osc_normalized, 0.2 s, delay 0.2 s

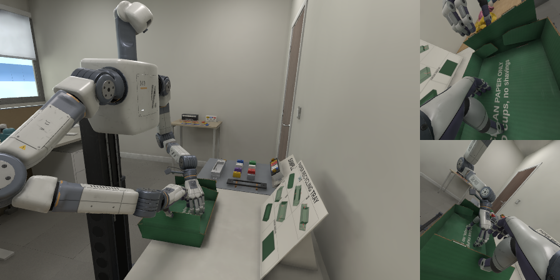R 287 -129 134, 7 48 -88, 13 87 48, 59, tips 14 10 125, 21 84 126, 4 84 125, -12 85 122, -26 84 111. L 301 28 16, 0 0 -100, -55 84 0, 83, tips 15 1 125, 21 -96 125, 4 -99 124, -13 -97 122, -28 -96 107. Base. Camera 558 -808 588, -20 94 -26, 98 21 3

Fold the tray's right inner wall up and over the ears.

[0.000, 0.036, -0.094, 0.000, 0.000, 0.000, -0.16, 0.000, 0.000, 0.000, 0.000, 0.000, 0.000, 0.000, 0.000, 0.000, 0.000, 0.000, 0.000, 0.000, 0.000, 0.000, 0.000, 0.000, 0.000, 0.000, 0.000, 0.000, -0.72, 0.000, 0.000, 0.000, 0.000, 0.000, 0.000, 0.000, 0.000, 0.000, 0.000, 0.000, 0.000, 0.000, 0.000, 0.000, 0.000, 0.000, 0.000]
